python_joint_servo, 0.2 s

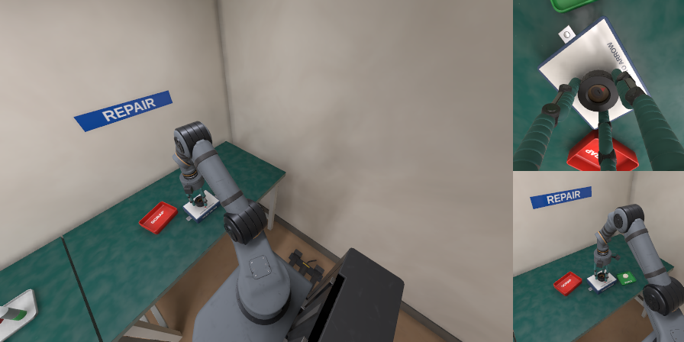R joints 30 -23 45 99 -11 42 -116, 586 -121 63, 0 0 -100, -99 -16 0, 56. Torso joints 771. Camera -7 106 810, 48 -55 -68, -76 -65 0
arm.servo_j([0.516, -0.406, 0.784, 1.730, -0.189, 0.731, -2.030])
arm.gripper.move(0.056)
torso.move(0.771)

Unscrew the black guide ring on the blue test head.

arm.servo_j([0.542, -0.440, 0.794, 1.707, -0.194, 0.746, -2.331])
arm.gripper.move(0.046)
